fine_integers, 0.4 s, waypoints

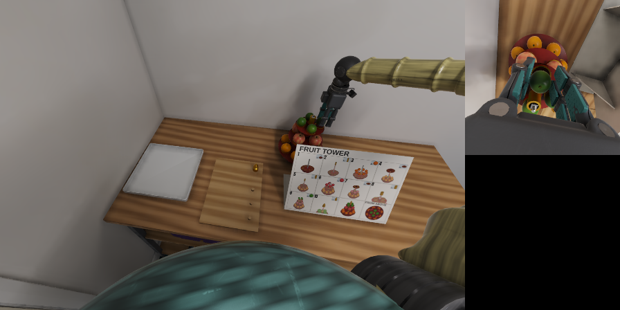R 715 -577 248, -1 0 -100, -93 37 1, 38. Base. Head -13 50. Camera 126 -18 821, 63 -14 -76, -22 -98 0
71473,-57713,24813,17623,-25937,-91,3812,0,0,0,-2198,8670

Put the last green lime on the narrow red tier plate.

71448,-57738,23628,17631,-25948,-86,5344,20,6,4,-2057,8626
